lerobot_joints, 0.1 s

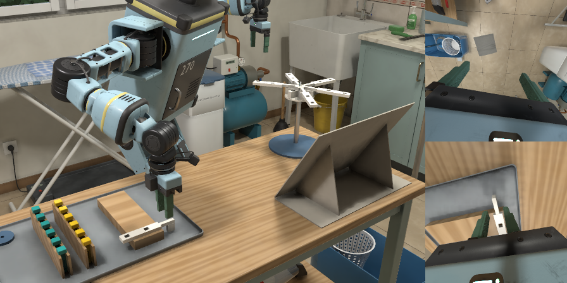R joints 105 95 -104 95 -91 71 -60, 338 -616 79, 1 0 -100, 87 -50 1, 32. L joints 112 129 -80 133 -83 99 -127, 162 539 239, 0 0 -100, -77 64 0, 110. Torso joints 457. Base. Camera 911 -1512 770, -39 82 -42, 90 43 0
{"right_j1.pos": 105.0, "right_j2.pos": 94.8, "right_j3.pos": -103.8, "right_j4.pos": 94.8, "right_j5.pos": -91.4, "right_j6.pos": 70.7, "right_j7.pos": -60.0, "right_grip.pos": 29, "left_j1.pos": 112.0, "left_j2.pos": 129.5, "left_j3.pos": -80.0, "left_j4.pos": 132.5, "left_j5.pos": -83.1, "left_j6.pos": 99.0, "left_j7.pos": -126.5, "left_grip.pos": 100, "t1.pos": 457.5, "forward.pos": 0.0, "left.pos": 0.0, "turn_left.pos": 0.0}

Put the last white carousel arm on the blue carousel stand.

{"right_j1.pos": 106.3, "right_j2.pos": 94.4, "right_j3.pos": -106.5, "right_j4.pos": 94.4, "right_j5.pos": -91.4, "right_j6.pos": 69.2, "right_j7.pos": -60.0, "right_grip.pos": 30, "left_j1.pos": 111.8, "left_j2.pos": 129.4, "left_j3.pos": -80.3, "left_j4.pos": 132.5, "left_j5.pos": -83.3, "left_j6.pos": 98.9, "left_j7.pos": -126.5, "left_grip.pos": 100, "t1.pos": 458.4, "forward.pos": 0.0, "left.pos": -0.1, "turn_left.pos": 0.0}
